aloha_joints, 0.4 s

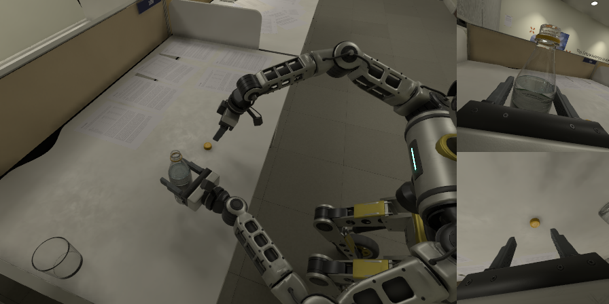R joints 112 6 -126 55 -68 56 -142, 654 -62 846, 43 5 -90, -12 99 0, 70. L joints 59 37 -66 81 146 24 99, 704 171 869, 96 -25 7, -25 -97 0, 75. Torso joints 228. Camera 420 523 1442, 21 -63 -75, -94 -34 1
[1.033, 0.654, -1.151, 1.419, 2.547, 0.424, 1.728, 0.68, 1.956, 0.098, -2.204, 0.961, -1.179, 0.980, -2.484, 0.64, 0.228]

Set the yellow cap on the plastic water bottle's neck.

[1.033, 0.654, -1.152, 1.418, 2.548, 0.423, 1.727, 0.59, 1.847, 0.057, -2.171, 0.854, -1.274, 0.923, -2.489, 0.55, 0.228]
